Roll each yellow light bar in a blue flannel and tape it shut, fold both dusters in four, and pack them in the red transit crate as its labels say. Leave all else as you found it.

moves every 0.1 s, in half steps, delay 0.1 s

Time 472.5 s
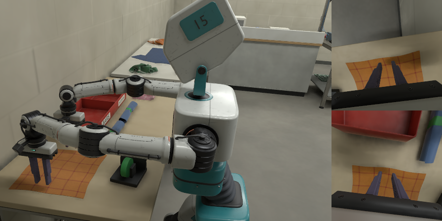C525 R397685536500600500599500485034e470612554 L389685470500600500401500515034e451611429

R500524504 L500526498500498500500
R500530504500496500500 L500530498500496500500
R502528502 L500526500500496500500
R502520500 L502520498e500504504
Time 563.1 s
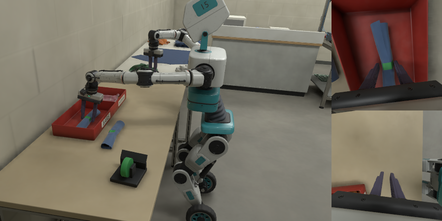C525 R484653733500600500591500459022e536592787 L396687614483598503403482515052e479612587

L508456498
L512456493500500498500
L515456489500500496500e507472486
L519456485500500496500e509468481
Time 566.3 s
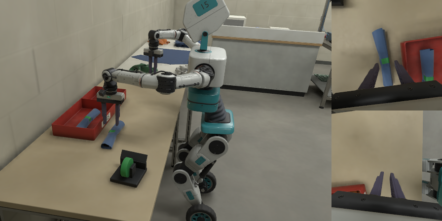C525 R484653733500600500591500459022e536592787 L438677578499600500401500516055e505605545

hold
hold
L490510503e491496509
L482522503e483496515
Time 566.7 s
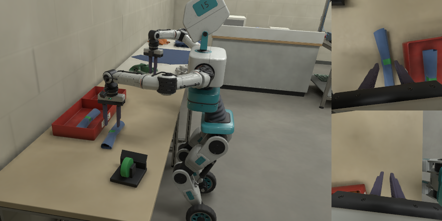C525 R484653733500600500591500459022e536592787 L438678578500600500401500516055e505605545

L480524505e483500515
L482524505e485506513
L484520503
L488518503
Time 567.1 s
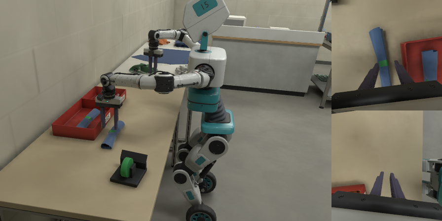C525 R484653733500600500591500459022e536593787 L433683579500600500401500516055e501606549

L494514502
L498512500
L500510500
L502510500
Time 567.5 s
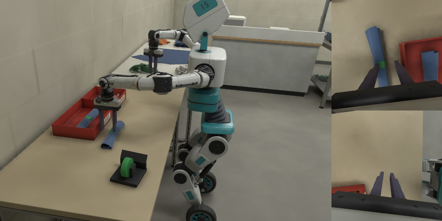C525 R484653733500600500591500459022e536593787 L432686579500600500401500516055e500607549

hold
hold
hold
L502500500
L504492500
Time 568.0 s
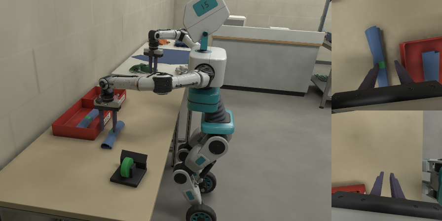C525 R484653733500600500591500459022e536593787 L432686579500600500401500516055e500607549

L510488497
L516490495
L522496495
L522502497
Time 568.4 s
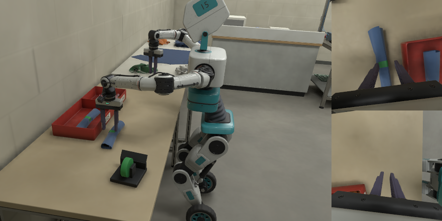C525 R484653733500600500591500459022e536593787 L436685579500600500401500516055e503607547

L516510497
L510516497
L504522498
L502524500
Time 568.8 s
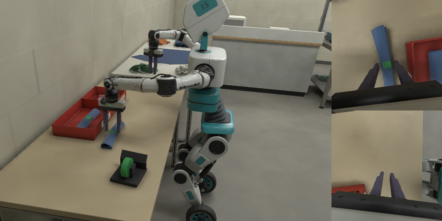C525 R484653733500600500591500459022e536593787 L438688578500600500401500516055e505608545

L500526500
L500524500
L500514500
L500504500
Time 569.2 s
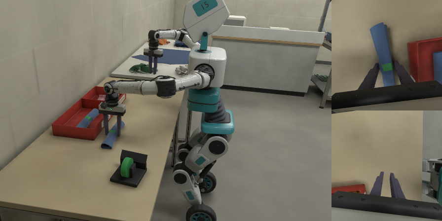C525 R484653733500600500591500459022e536593787 L438692578500600500401500516055e504609545

hold
hold
L500500500500500500495
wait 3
L500500500500500500495
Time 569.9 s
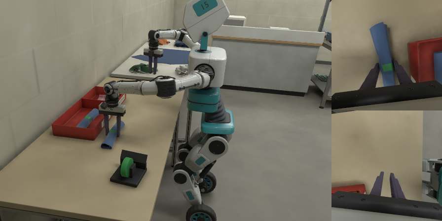C525 R484653733500600500591500459022e536593787 L438692578500600500401500516050e504610545

hold
L500500500500500500495
hold
L500500500500500500495
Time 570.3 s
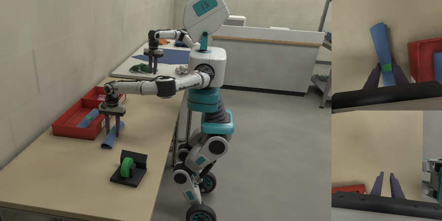C525 R484653733500600500591500459022e536593787 L438692578500600500401500516040e504610545

hold
L500500500500500500495
hold
L500500500500500500495
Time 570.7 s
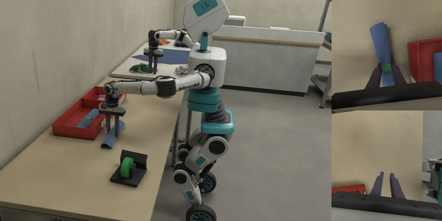C525 R484653733500600500591500459022e536593787 L438692578500600500401500516031e504609545

hold
L500500500500500500495
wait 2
L500482500
L500464500
L500454502
L498454502e500480502
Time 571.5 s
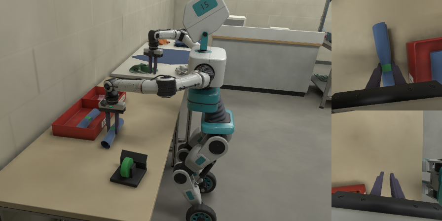C525 R484653733500600500591500459022e536593787 L438686578500600500401500516031e505608545

L496454504
L497458510
L493462520
L488464529
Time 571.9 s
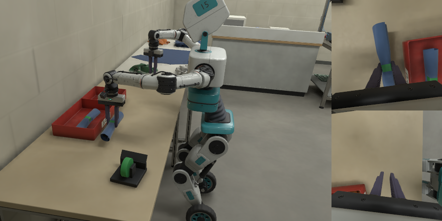C525 R484653733500600500591500459022e536592787 L437677581500600500401500516031e504604546

L484468537
L482470541
L481472543
L478476541
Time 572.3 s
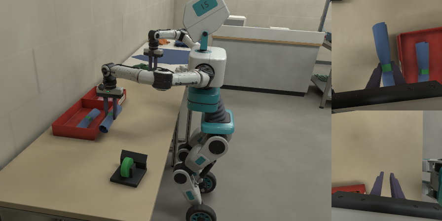C525 R484653733500600500591500459022e536592787 L433670589500600500401500516031e499602552

L474482542
L469488542e469488542
L463494542e469490546
L458498541500500502500e469496548
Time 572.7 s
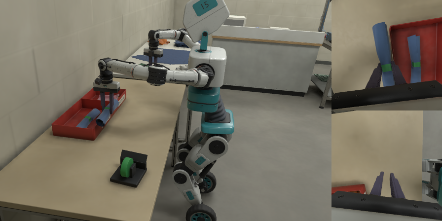C525 R484653733500600500591500459022e536592787 L428668597500600500401500516031e494600559

L456502539e471502550
L456504539500500502500e469504554
L458506537500500504500e473506550
L462510532e475512548
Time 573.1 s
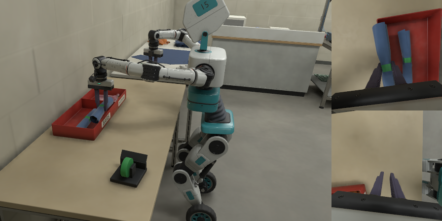C525 R484653733500600500591500459022e536592787 L417669607499600500401499516031e485600573

L469518524e480512541
L479526515
L487534509
L490538505
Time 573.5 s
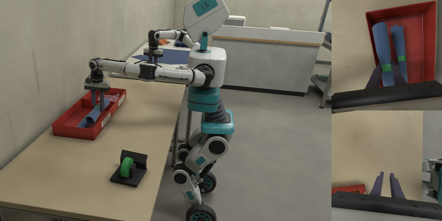C525 R484653733500600500591500459022e536593787 L412674611498600500401498516031e482603580

L494538500
L496536500
L496530500
L498526500
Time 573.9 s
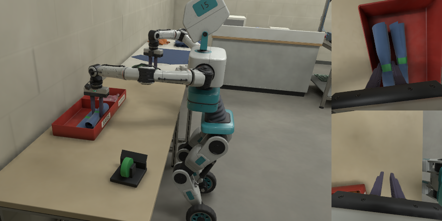C525 R484653733500600500591500459022e536593787 L411683611498600500401498516031e481608582

L500520500
L500518500
L500518500
L500518500
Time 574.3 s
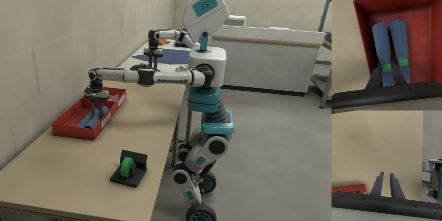C525 R484653733500600500591500459022e536593787 L411688611498600500401498516031e480611582

L500518500
L500516500
L500510500
hold
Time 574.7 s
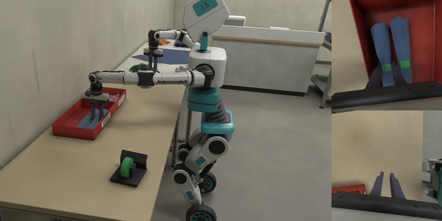C525 R484653733500600500591500459022e536593787 L411691611498600500401498516031e480613582

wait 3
L500500500500500500510
hold
L500502500500500500517
hold
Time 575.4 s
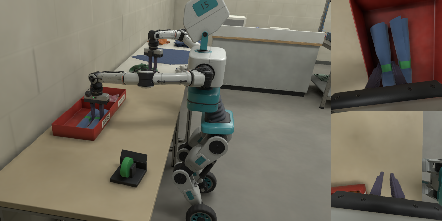C525 R484653733500600500591500459022e536593787 L411691611498600500401498516044e480613582

L502498500
L502482500e498486500
L500464500e500478500
L500454500e500476500
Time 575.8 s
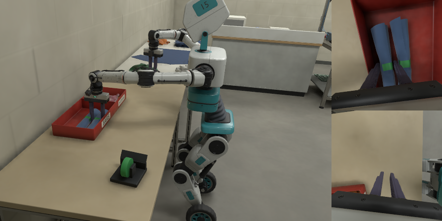C525 R484653733500600500591500459022e536592787 L411687611498600500401498516048e480610582

L502454500e502478498
L502456500e500478500
R500500500500500500503 L502456500
L506456500500498500500
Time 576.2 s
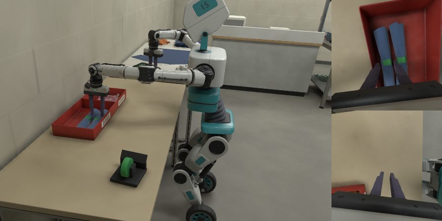C525 R484653733500600500591500459022e536592787 L411677611498600500401498516048e481605581

R500500500500500500509 L512456501500496500506
L526454506500496500500
R500500500500500500511 L541454512500494500513
L551454513502490500500
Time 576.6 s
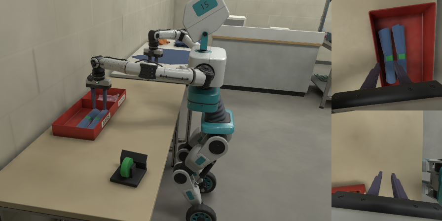C525 R484653733500600500591500459041e536592787 L415668612497600500401497513048e483601578

R500500500500500500510 L557456515502488500519e526468460
L563458516500490500500
R500500500500500500510 L567462516500490500507
L571470516500490498500
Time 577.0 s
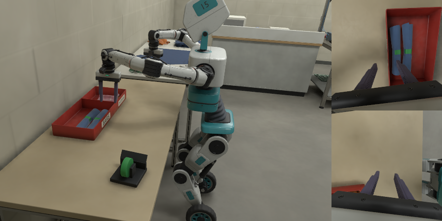C525 R484653733500600500591500459062e536592787 L430658616496600500400496504074e490594567

R500500500500500500509 L577478515500490496505
R500500500 L581484517502490496500e526486470
R500500500500500500509e502494498 L585488517502492496505e526486472
L587494517500492496500e522492475
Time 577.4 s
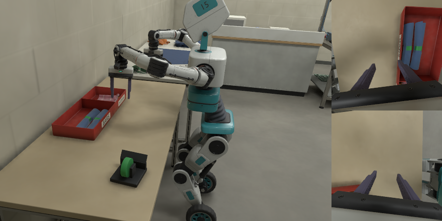C525 R484653733500600500591500459080e536592787 L448654620497600500400497497084e496591560

R500498500500500500510 L587494515500492496506e521494477
R500500500 L589494517500492496500e519492481
L583494517500492496500e515492485
L549498509
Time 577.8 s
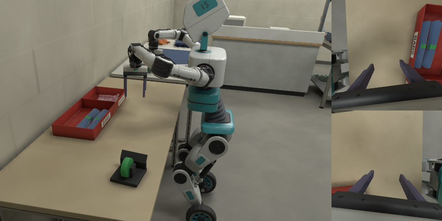C525 R484653733500600500591500459090e536591787 L467653623498600500400498490090e500589555

L516500503
hold
hold
L500500500500500498500
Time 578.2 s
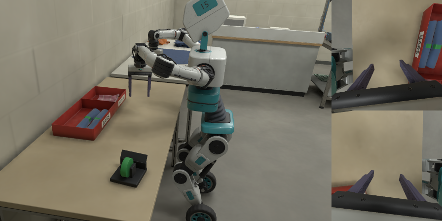C525 R484653733500600500591500459090e536591787 L469653624499600500401499490090e500589555

hold
hold
hold
hold
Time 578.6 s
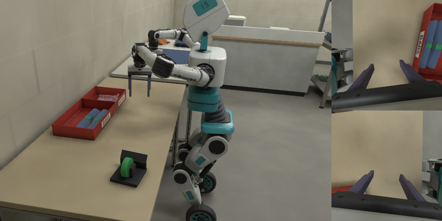C525 R484653733500600500591500459090e536591787 L469653623500600500401500490090e500589555

hold
hold
hold
hold
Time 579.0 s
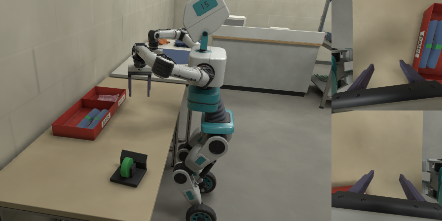C525 R484653733500600500591500459090e536591787 L469653624500600500401500490090e500589555

hold
hold
hold
hold
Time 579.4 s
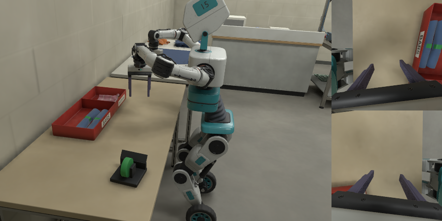C525 R484653733500600500591500459090e536591787 L469653624500600500401500490090e500589555

done
